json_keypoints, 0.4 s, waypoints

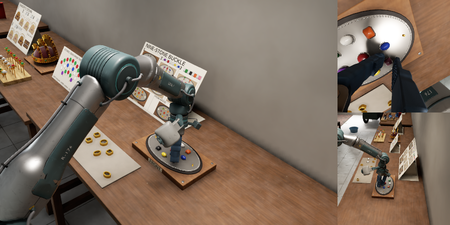R 640 -27 58, -19 -12 -97, -82 -53 23, 24. Base. Camera -77 -452 785, 71 46 -54, 58 -81 7
{"arm": {"points": [663.4, -12.2, 174.5, 658.1, -15.3, 52.6, 622.2, -38.3, 62.7]}, "base": [0.0, 0.0, 0.000]}

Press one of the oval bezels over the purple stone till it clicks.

{"arm": {"points": [593.1, 40.4, 208.1, 591.0, 37.6, 86.1, 561.9, 6.1, 95.2]}, "base": [0.1, -0.1, 0.000]}
